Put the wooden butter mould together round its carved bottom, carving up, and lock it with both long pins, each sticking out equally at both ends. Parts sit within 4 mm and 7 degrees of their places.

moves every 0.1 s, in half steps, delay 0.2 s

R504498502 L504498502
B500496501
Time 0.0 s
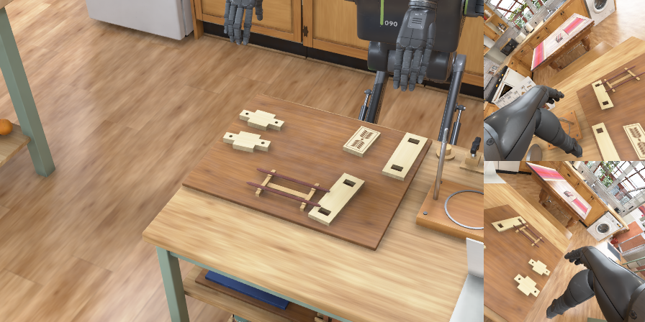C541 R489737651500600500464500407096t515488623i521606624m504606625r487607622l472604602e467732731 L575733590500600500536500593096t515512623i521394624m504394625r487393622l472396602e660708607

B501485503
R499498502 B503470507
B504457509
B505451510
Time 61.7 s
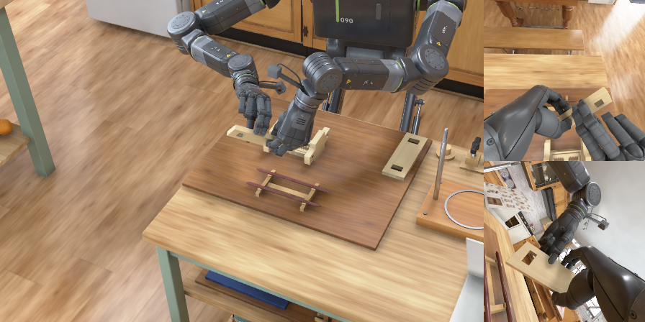C541 R489772589485552416540426447054t515511624i523580625m506580625r490543556l478542551e442771707 L500773584460575553519450585009t515465624i524441625m506440625r490460565l479461559e591750616

Lt503474489i498513495m500510494
Lt503475489i498514495m499511495r500500497l501500497
Rt500509499i500495500 Lt503475489r500500497
Lt503474489m499512495l501499498
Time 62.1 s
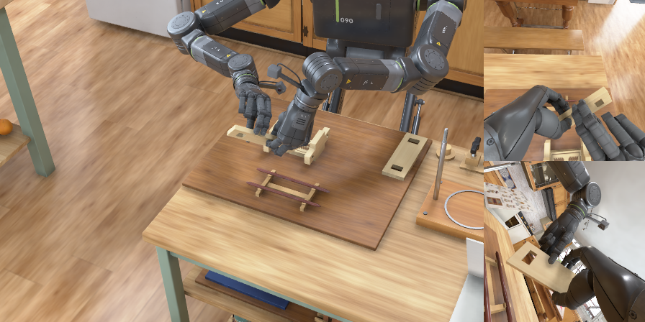C541 R489772588485552416540426447054t515512624i523581625m506581625r490543556l478542551e442771707 L500773584460575553519450585007t515463623i524441625m507441624r491460563l479461557e591750616

Lt503475489m500511495r500500497l500499498
Lt503477490i497513495m500510495l500500498
Rt500505500i500498500m500498500 Lt502480492i497512496m499509496r500499497l500500498
Rt500500501i500501500m500499500 Lt502481493i497511496l500499498
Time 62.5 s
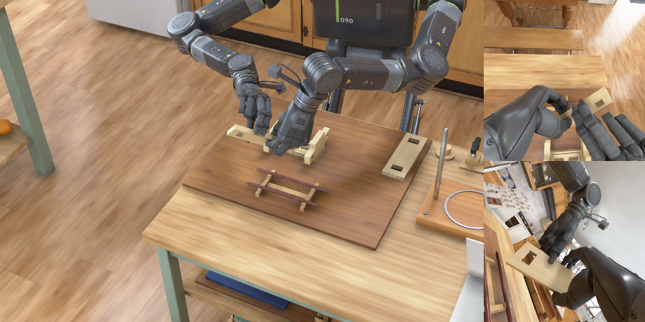C541 R489772589485552416540426447054t515512624i523581625m506580625r490543556l478542551e442771707 L500773584460575553519450585006t515463623i524442625m507441624r491460560l479460554e591750615

Rt500499500m500501500 Lt502483493m499508496
Rt500499500i500502500m500502500 Lt502483494i498510496m500507497r499499499l500499499
Rt500498500i500502500m500503500 Lt502484494r499499499l500499499
Rt500497500i500503500m500503500
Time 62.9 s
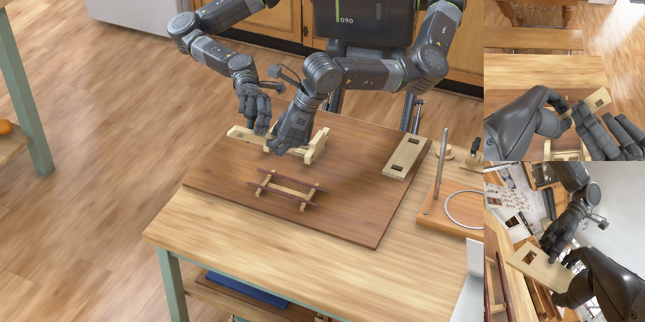C541 R489772589485552416540426447056t515510625i524582625m506581626r490543556l478542551e442771707 L500773584460575553519450585007t515463624i523441625m506441624r491459557l479459552e591750615

Rt500493500i500507500m500508500r500499502l500499501 Lr500499499
Ri500507500r500498506l501498505
Rt500497500r500499505l500499504 Lt502483493m499507497r500499499
Rr500499503l500499503
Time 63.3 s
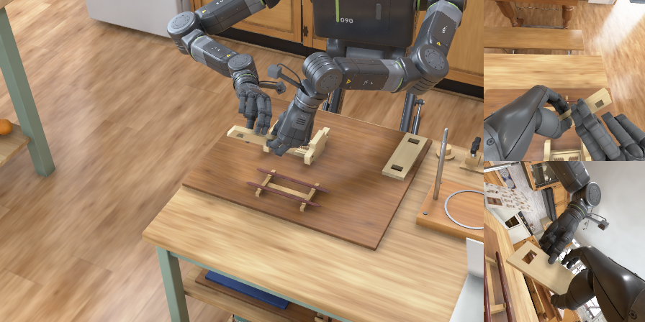C541 R489772589485552416540426447064t515506624i524586625m506586626r490543557l478541551e442771707 L500773584460575553519450585007t515463624i523442625m507441624r490458556l478458551e591750615

Rr500500502l500500502 L502496501
Lt502481493i499511496
Rr500500502l501500502 Lt502480492m500508496
Rr500500502
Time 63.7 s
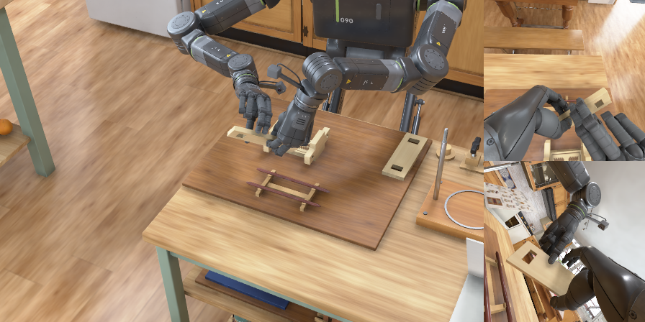C541 R489772589485552416540426447072t515503624i524590625m506590626r490541562l478540556e442771707 L500773584460575553519450585007t515463623i523442625m506441624r490457556l478458551e591750616

Rl500500502
Rr500500502 Lt502481493
hold
Rr500499501l501499501
hold
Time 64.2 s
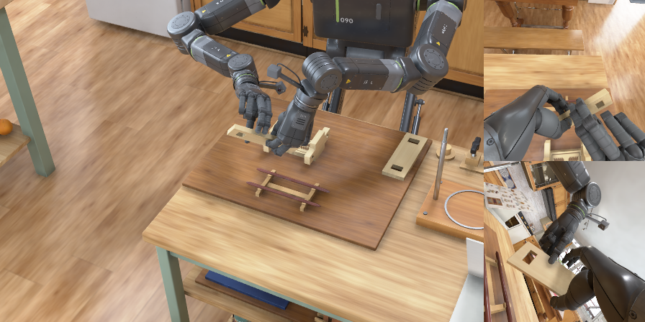C541 R489772589485552416540426447072t515503624i524590625m506590626r490541564l478540558e442771707 L500773584460575553519450585007t515463623i524442625m507441624r490457556l478458551e591750616

R503496503 Lt502482493i498510496m499507497
R499486513 Lt502483493
R494474528
R491462546503502499500
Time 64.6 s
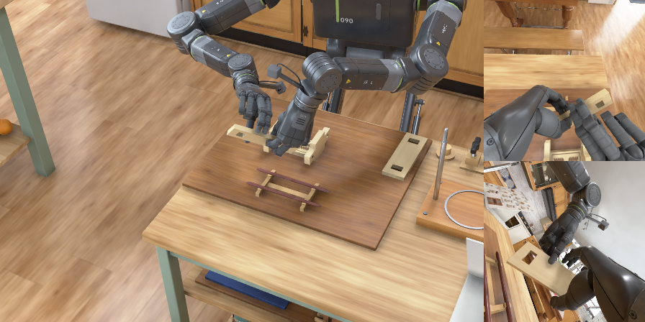C541 R489772589485552416540426447072t515503624i524590625m506590626r490540566l479539560e442771707 L500773584460575553519450585007t515463624i524442625m506441624r490457556l478458551e591750616

R490456557505502498500 L504496506498500499500t503482493
R491462560515504496500 L510496517496502498500
R493476556526506492500 L519496537493504497500
R497490551531508490500 L531492564489506495500e543516486
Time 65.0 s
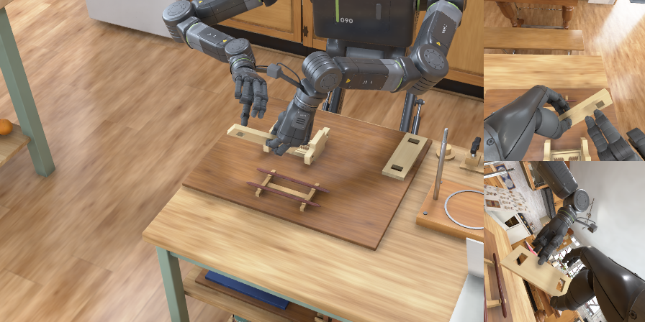C541 R487765598484555418539427444072t515503624i524590625m506590626r490540566l479539560e439765713 L500773585460575553519451585007t515463623i524442625m506441624r490457556l478458551e591750616

R499496548533510488500 L541490586484510493500e550514485
R497498547533510488500 L547490602480512491500e547510488
R497498547533510490500 L548488604479514489500
R498500545533510490500 L547488606477516488500e533484490
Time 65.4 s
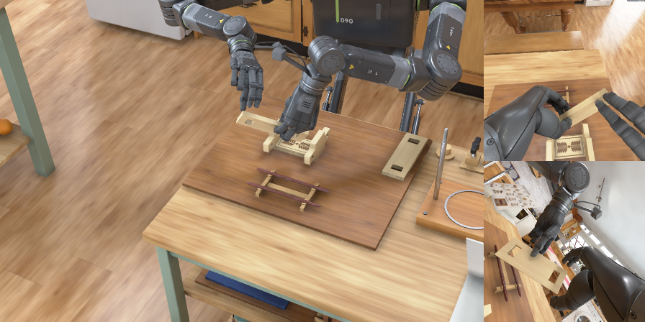C541 R485764608485571432530438428072t515503624i524590625m506590626r490540566l479539560e435755719 L506772598466581547521458588007t515463623i524442625m506441624r490457556l478458551e599753613

R499500543533510488500 L550490605475518487500e532462488
R497498542533510488500 L550494601473518486500e529440489
R499498543533508488500 L549496592472518485500e516438494
R498498545533510488500 L546506584470520484500e505436498
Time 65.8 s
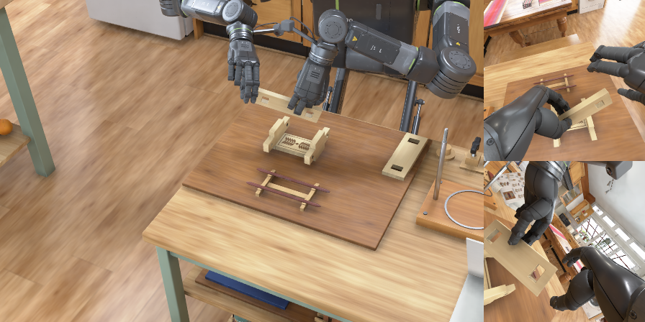C541 R484765618487586450520453414072t515503624i524590625m506590626r490540566l479539560e435749721 L516771618477591535528471592007t515463623i524442625m506441624r490457556l478458551e607751611

R496500544533510488500 L542520569470520484500e497450501
R496500544533510488500 L534544548470520484500e490474502
R497500542533510488500 L527562529470520484500e486500502
R497502542533510488500 L520576515473518486500t503481493i498511496e486518502
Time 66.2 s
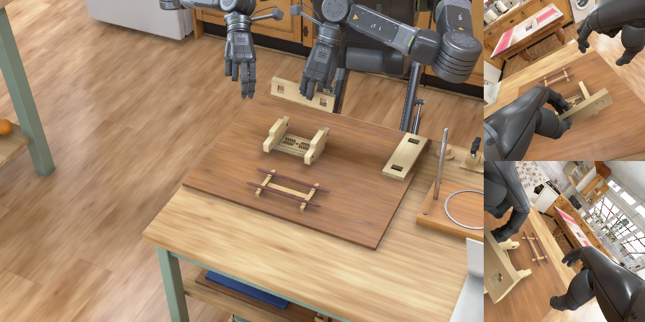C541 R484765626491595469512470405072t515503624i524590625m506590626r490540566l479539560e434746722 L524773631488597520536486592007t515463623i524442625m506441624r490457556l478458551e609739610

R496500540533508490500 L515576506481514489500e488524503
R498500534526506492500 L507564499487508494500
R500498524518504495500 L501546494
R501498513510504498500 L498522495
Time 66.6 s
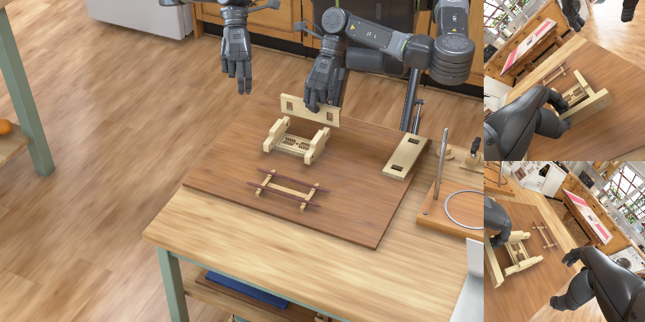C541 R483766636498600494504494400072t515503624i524590625m506590626r490540566l479539560e434743722 L529789634500600501547499588007t515463623i524442625m506441624r490457556l478458551e606741611

hold
Lt502482493
hold
hold
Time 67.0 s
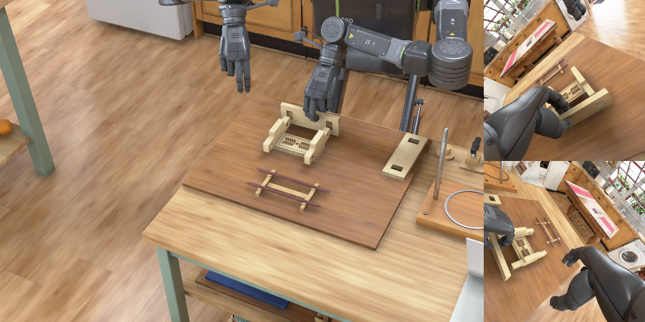C541 R482766639500600500502500400072t515503624i524590625m506590626r490540566l479539560e434742721 L528794633500600500548500588007t515463624i524442625m506441624r490457556l478458551e606744611

L502502496501498503500
L500508491500496504500
L499510488499496506500t503483494
L497508488
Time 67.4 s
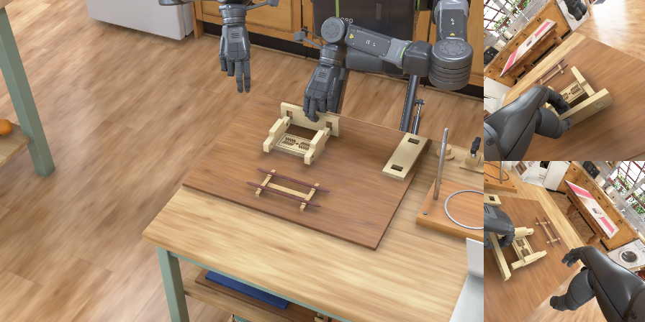C541 R482766639500600500502500400072t515503624i524590625m506590626r490540566l479539560e434742721 L528794633499600500547500588007t515463624i524442625m506441624r490457556l478458551e606744611

L496504489498498504500
L498500490
L497498492
L497498492
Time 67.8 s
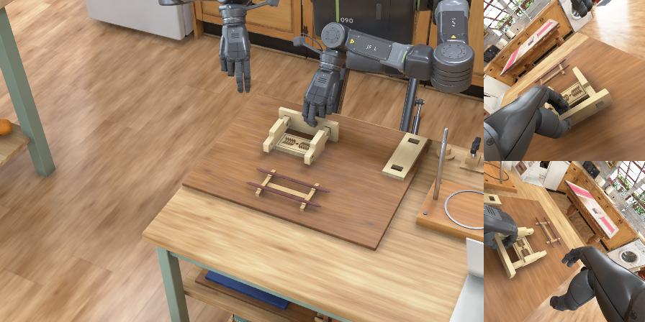C541 R482766639500600500502500400072t515503624i524590625m506590625r490540566l479539560e434742721 L527796630496600499545502589007t515464624i524442625m506441624r490457556l478458551e608746611

hold
Lt503483494i498510496m500506498
hold
hold
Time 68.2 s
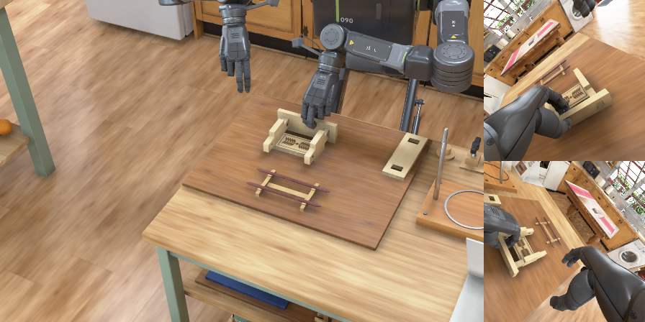C541 R482766639500600500502500400072t515503624i524590625m506590626r490540566l479539560e434742721 L526796629496600499545502589007t515464624i524442625m506441624r490457556l478458551e608746611

hold
L499498493t502485494
L496498485502500501500i498509496
L492496479
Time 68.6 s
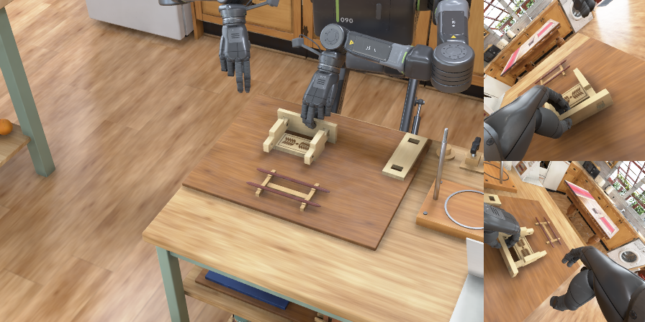C541 R482766639500600500502500400072t515503624i524590625m506590626r490540566l479539560e434742721 L526796629496600499545502589007t515464624i524442625m507441625r490457556l478458551e608746611

L490496478t503484494
L491498481t503482493i497511496m499507497
L493498486t503481493
L497498492t503479492i497513495m499509496
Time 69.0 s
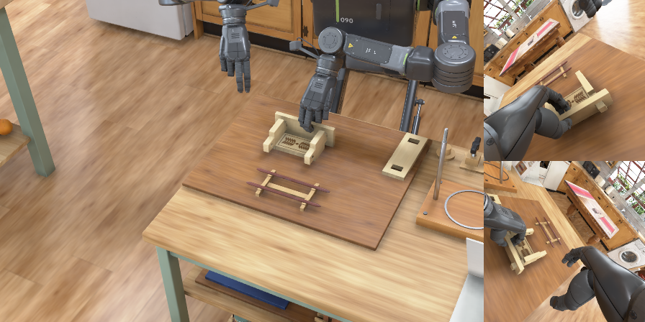C541 R482766639500600500502500400072t515503624i524590625m506590626r490540566l479539560e434742721 L524796625496600500545502589007t515464623i524442625m507441625r490457556l478458551e608746610

Li498513495
hold
L502498501500498500500t503480492
Lt503481493m499508497
hold
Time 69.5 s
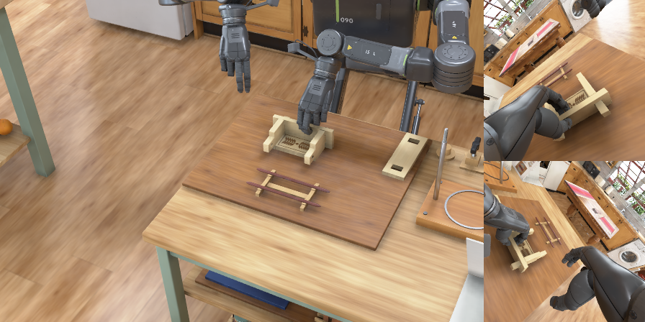C541 R482766639500600500502500400072t515503624i524590625m506590626r490540566l479539560e434742721 L523796623496600500545502589007t515463624i523442625m506442624r490457556l478458551e608747610

Lt501490497i499506498m500504499
Lt500499500i500499500m501500500
Lt500501500m501499500
Lt500501500i500498500m500498500
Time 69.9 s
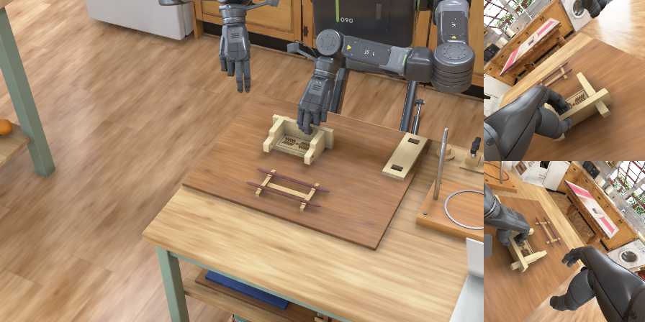C541 R482766639500600500502500400072t515503624i524590625m506590626r490540566l479539560e434742721 L523796623496600500544502590007t515464624i523442625m505442625r490457556l478458551e608747610

Lt500501500i500498500m500498500
Lt500502500i500497500m500497500
Lt500507500i500494500m500494500r500500503l500501503
Lr500501504
Li500496500m500496500r500502507l501502506
